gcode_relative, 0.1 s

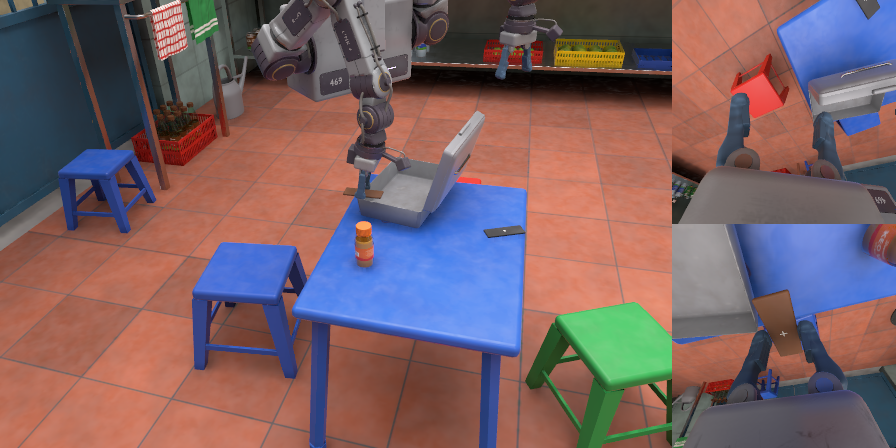R 290 -152 570, -13 -12 -98, 67 -74 1, 30. L 319 263 766, 0 0 -100, 0 -100 0, 72. Base. Camera 1209 -739 1178, -74 41 -54, 51 86 -5

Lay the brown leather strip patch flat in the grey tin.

T1 G91 G1 X-5.3 Y21.5 Z-4.3 A0.1 B0.0 C-2.5 S25.3
